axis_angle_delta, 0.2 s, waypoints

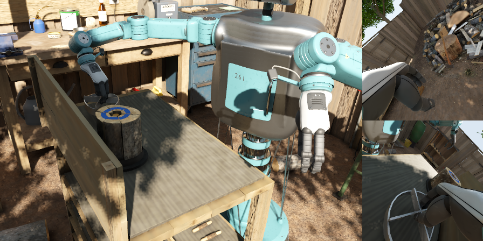R 481 -441 102, 0 0 -100, 21 98 0, 14, tips 16 32 124, 21 56 125, 4 66 125. L 586 351 243, 3 8 -100, -87 -48 -7, 47, tips 16 -15 125, 21 -78 126, 4 -78 126. Base. Camera 1174 482 620, -69 -54 -48, -62 78 2

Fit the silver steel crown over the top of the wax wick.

right position: 0.7 1.4 1.9; rotation: 0.00 -0.05 -1.00 10.0; gripper: 0.0; thumb: 0.1 1.9 -0.7; index: -0.1 -1.2 -0.5; middle: 0.0 -0.7 -0.2
left position: 0.0 0.0 0.0; gripper: 4.8; thumb: 0.0 0.0 0.0; index: 0.0 -0.1 0.0; middle: 0.0 0.0 0.0
base: 0.0 0.0 0.0
